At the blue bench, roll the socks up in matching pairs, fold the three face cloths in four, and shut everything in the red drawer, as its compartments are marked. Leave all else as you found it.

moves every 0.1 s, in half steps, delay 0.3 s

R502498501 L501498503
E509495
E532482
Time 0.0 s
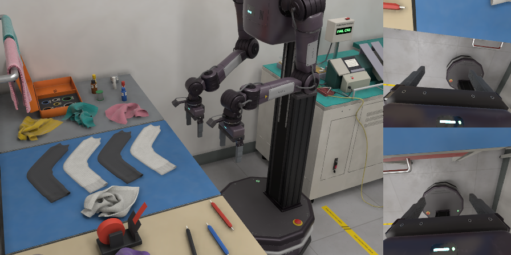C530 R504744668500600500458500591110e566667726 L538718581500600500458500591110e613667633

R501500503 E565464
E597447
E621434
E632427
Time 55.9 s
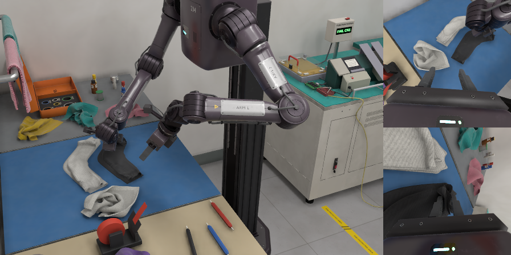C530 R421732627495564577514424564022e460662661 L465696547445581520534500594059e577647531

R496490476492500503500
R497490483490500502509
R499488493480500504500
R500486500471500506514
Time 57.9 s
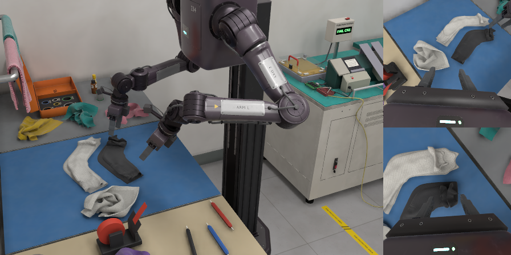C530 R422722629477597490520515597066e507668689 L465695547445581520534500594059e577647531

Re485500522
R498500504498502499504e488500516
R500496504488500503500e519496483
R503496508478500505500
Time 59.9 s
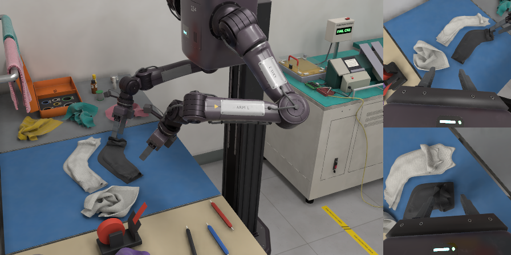C530 R423731633472592472519534592062e519666683 L465696547446582520534500594059e577647531

R502512501500500500496
R502508501
R502508501500500500496
R500508500496500500500
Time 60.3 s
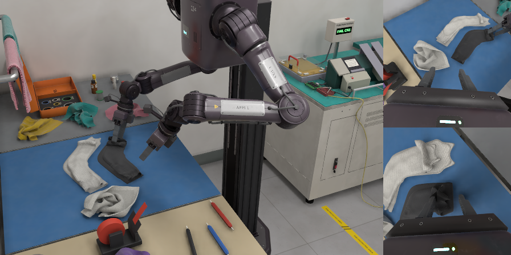C530 R423735632473592472519534592054e518666683 L465696547446582520534500594059e577647531

R499506497490500502496
R498506495485500504500
R500506491483500503496
R499506488483500503500
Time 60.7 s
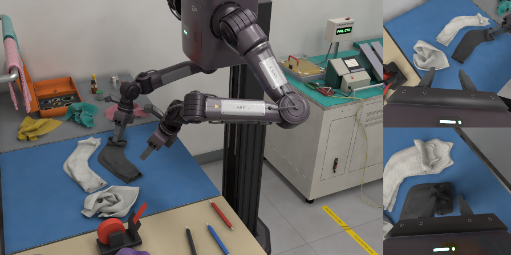C530 R423736633472591470519536591046e519666682 L465695547445581520534500594059e577647531

R498506490483500503496
R497508488480500506500
R496508489477500507496
R495510487473500505500 L497500501
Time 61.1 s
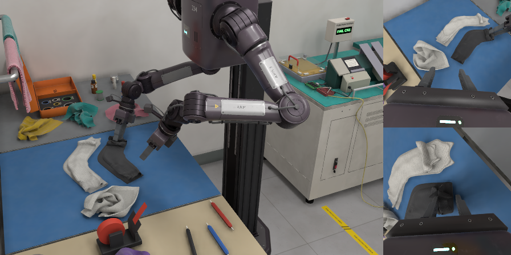C530 R423735632471587460519546587038e520665678 L465695548445581520534500594059e577647531

R494510488473500505496
R493512486473500505500
R493510486475500506496
R494512484482500505500
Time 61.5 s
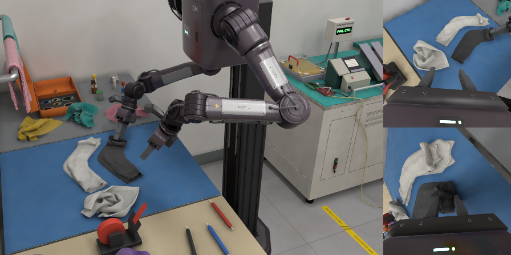C530 R423735632468578447517560578030e521665677 L465695548445581520534501594059e577647531

R492510485492500503496
hold
R491508487496500503496
hold
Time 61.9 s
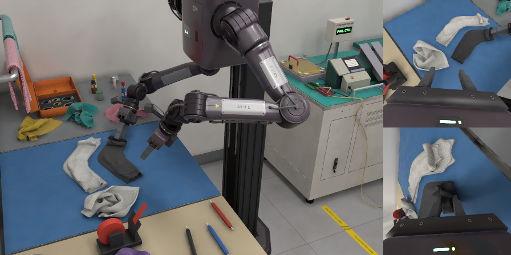C530 R423735632466572439516568572022e520666677 L465695548445581520534500594059e577647531

R494506493499500502496
hold
R495502497499500502496
hold
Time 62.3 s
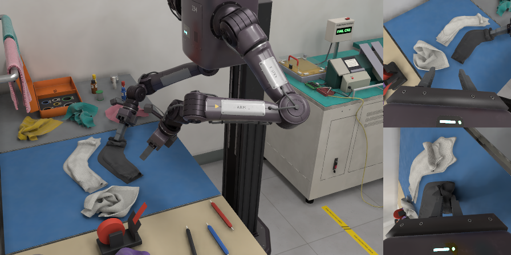C530 R423736630466571439515568571014e519666677 L465695548445581520534500594059e577647531

R499500502499502502497
hold
R503500504499500502497
hold
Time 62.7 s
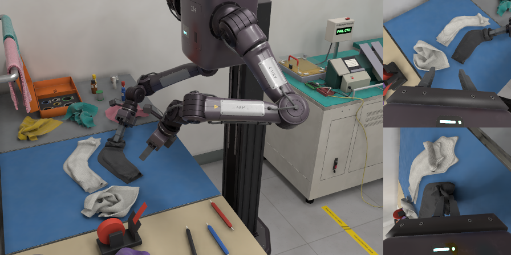C530 R422736629466571439515569571006e519666677 L464696547446582520534500594059e577647531

hold
hold
hold
R500494500511500496505
R500488500523500493500
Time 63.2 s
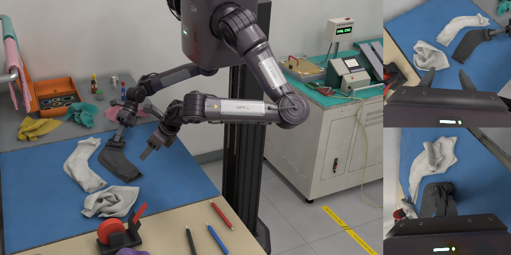C530 R422736630465571439515569571004e519666677 L465695547446582520534500594059e577647531

R499482497527500495500
R500480496529500496500
R500482496529500494500
R498484495528502493500
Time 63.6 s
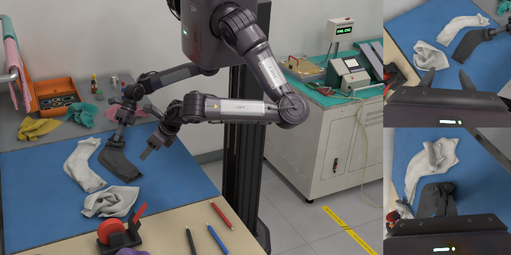C530 R422734629468580449516558580004e520666676 L465695547446582520534500594059e577647531

R497486492529500494500
R498486490531500495500
R499488488532500493500
R499490488532500493500
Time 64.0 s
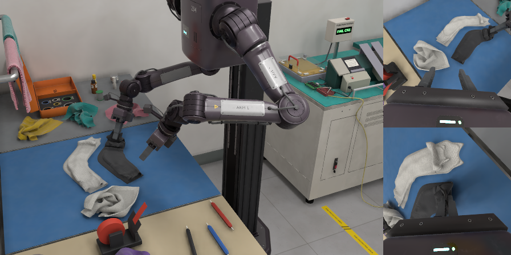C530 R422731628471589465519541589004e520666678 L465696547445581520534500594059e577647531

R497492488534500494500
R498492486535500492500
R498494486533500491500
R500496487532500493500
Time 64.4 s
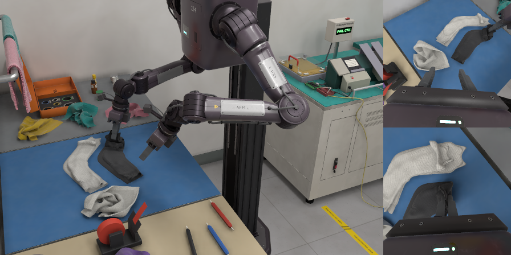C530 R421728625476596488520517597004e506668689 L465695547445581520534500594059e577647531

R500496487529500494500
R498498486528500493500
R498502481528500493500
R498502481527500495500
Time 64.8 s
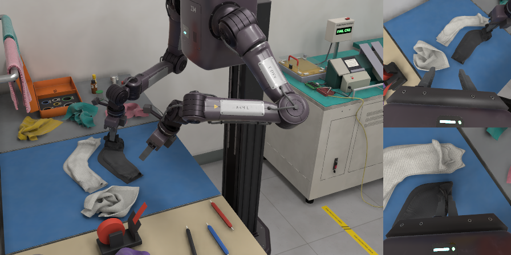C530 R420728621482597516520487597004e479669688 L465696547446582520534500594059e577647531

R499502484527500495500
R498502486527500495500
R498500490527500495500
R498500495525500494500
